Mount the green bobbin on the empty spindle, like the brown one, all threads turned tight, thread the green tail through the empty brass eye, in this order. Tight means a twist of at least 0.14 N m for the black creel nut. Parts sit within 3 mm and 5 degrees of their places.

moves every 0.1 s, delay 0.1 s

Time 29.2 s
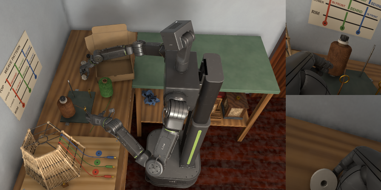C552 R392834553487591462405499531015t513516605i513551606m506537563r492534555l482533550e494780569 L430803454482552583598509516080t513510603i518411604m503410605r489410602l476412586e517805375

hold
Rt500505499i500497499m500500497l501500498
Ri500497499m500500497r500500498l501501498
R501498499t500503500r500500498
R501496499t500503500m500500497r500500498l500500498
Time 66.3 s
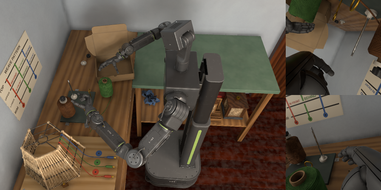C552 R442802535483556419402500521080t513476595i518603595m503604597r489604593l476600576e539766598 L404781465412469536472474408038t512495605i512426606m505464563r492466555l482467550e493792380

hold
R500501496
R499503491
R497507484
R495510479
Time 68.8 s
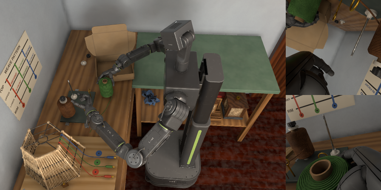C552 R436812517482556419402500521080t512483600i518591603m504585605r490583602l476585587e531787587 L404781465412469536472474408038t512495605i512426606m505464563r492466555l482467550e493792380

Rt501522505i500490503m500495501
Rt500519504i500490503m500492501r500499500
Rt500517503i500490503m500489500r500494501l501499501
Rt500519504i499487504m500487500l501497501
hold
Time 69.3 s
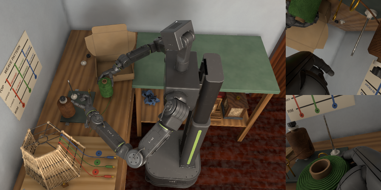C552 R437811517482556419402500521080t513489602i518588604m503584606r489582602l477582589e531787587 L404781465412469536472474408038t512495605i512426606m505464563r492466555l482467550e493792380

R501500499m500490499
R501499499
R501496499t499523504i500489503m500493500r500499500
R501491499
R499484499
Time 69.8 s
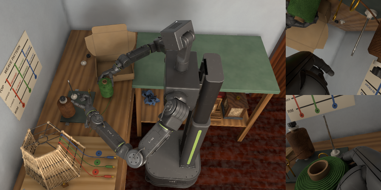C552 R437811516482556419402500521080t512489602i517587605m503583605r489581602l477581589e531787587 L404781465412469536472474408038t512495605i512426606m505464563r492466555l482467550e493792380

R497475500
R493466501500499500500t502520503m501490500r501496500
R487459502
R480455502
R474453502500498500500
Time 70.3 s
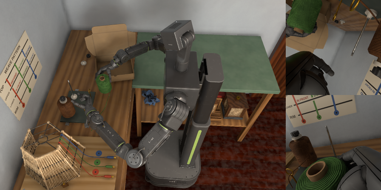C552 R432798517483556419402501521080t511489603i517587605m503583605r489581602l477581589e526783588 L404781465412469536472474408038t512495605i512426606m505464563r492466555l482467550e493792380

R470452502
R467451502500498500500
R465452501500498500500
R463453501t502519503m500490500r500495501
R461455500500498500500
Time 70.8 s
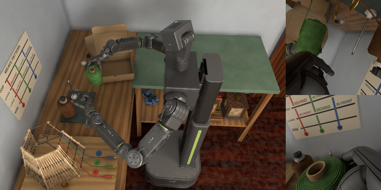C552 R420781518486556419402501518080t512489603i518587605m503583605r490581602l477581589e514779585 L404781465412469536472474408038t512495605i512426606m505464563r492466555l482467550e493792380

R459458498500498501500
R457462496500498501500
R454468493500498501500
R452474490500498501500
R451481488500498501500t500518503r500497500
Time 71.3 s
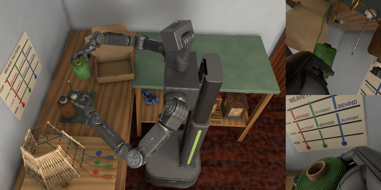C552 R399764516489556418401501514080t513489603i517587605m503583605r489581602l477581589e493771572 L404781465412469536472474408038t512495605i512426606m505464563r492466555l482467550e493792380

R454489487500498501500
R461496487
R471500489500499501500
R481502492
R490501496
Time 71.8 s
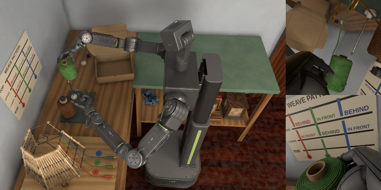C552 R384762512492556417401501510080t512489603i517587605m503583605r489581602l477581589e482765560 L404781465412469536472474408038t512495605i512426606m505464563r492466555l482467550e493792380

Rt500517503r501496501
hold
hold
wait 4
R503498500
hold
